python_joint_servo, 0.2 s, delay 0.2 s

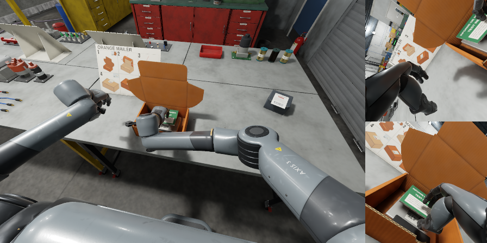R joints 68 0 -91 72 16 -78 105, 549 215 91, 24 2 -97, 97 0 24, 42, tips 17 17 123, 26 76 125, 6 76 124, -15 76 121. L joints -13 70 -1 121 31 -64 28, 501 472 174, 0 35 -94, -100 0 0, 63, tips 16 -7 124, 27 -86 124, 6 -86 125, -16 -86 121. Torso joints 765. Base. Camera 125 15 653, 61 12 -78, 19 -98 0
right.servo_j([1.180, -0.005, -1.596, 1.256, 0.272, -1.356, 1.841])
right.gripper.move(0.042)
right.move_thumb(0.017, 0.017, 0.123)
right.move_index(0.026, 0.076, 0.125)
right.move_middle(0.006, 0.076, 0.124)
right.move_ring(-0.015, 0.076, 0.121)
left.servo_j([-0.231, 1.219, -0.010, 2.115, 0.548, -1.114, 0.480])
left.gripper.move(0.063)
left.move_thumb(0.016, -0.007, 0.124)
left.move_index(0.027, -0.086, 0.124)
left.move_middle(0.006, -0.086, 0.125)
left.move_ring(-0.016, -0.086, 0.121)
torso.move(0.765)
base.move(0.000, 0.000, 0.000)

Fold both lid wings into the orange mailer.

right.servo_j([1.237, 0.114, -1.499, 1.513, 0.322, -1.518, 1.793])
right.gripper.move(0.043)
right.move_thumb(0.016, 0.018, 0.123)
right.move_ring(-0.015, 0.075, 0.121)
left.servo_j([-0.230, 1.220, -0.010, 2.116, 0.548, -1.116, 0.481])
left.move_index(0.028, -0.086, 0.125)
